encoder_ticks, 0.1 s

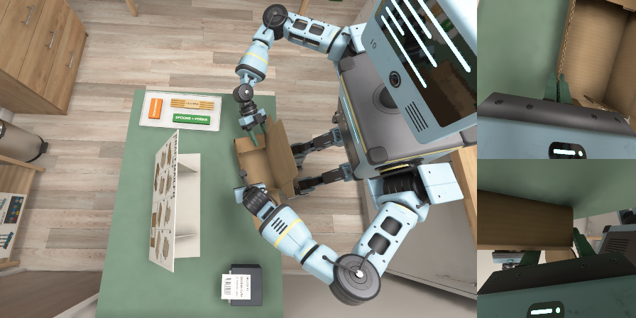R joints 107 45 -103 104 -36 46 77, 412 -54 905, -30 82 -49, -85 -46 -26, 57. L joints 132 38 -123 101 -67 46 -36, 512 134 895, 4 -38 -92, -100 -7 -1, 3. Torso joints 416. Base. Camera 607 261 1770, -9 -27 -96, -99 15 5
3262,2561,872,3235,1641,2566,2923,57,3549,2477,644,3202,1286,2567,1636,3,416,0,0,2048

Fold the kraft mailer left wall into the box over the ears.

3251,2551,871,3219,1643,2563,2918,53,3541,2473,646,3195,1292,2573,1619,1,415,0,0,2048
